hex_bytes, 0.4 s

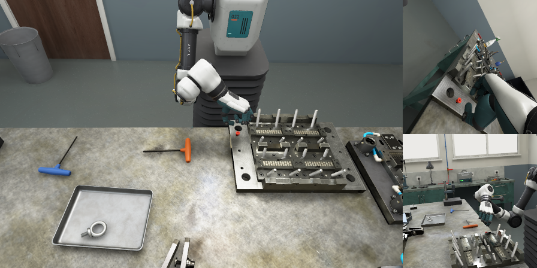R 153 617 584, 12 95 -30, 99 -13 -2, 9, tips 17 29 107, 18 64 108, 6 43 74, -10 40 66, -22 39 60. Camera 686, 3 75 66, 100 -5 0

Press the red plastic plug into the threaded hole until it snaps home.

7F982584E77B73E614E71800800800800800800800800800800800800800800800
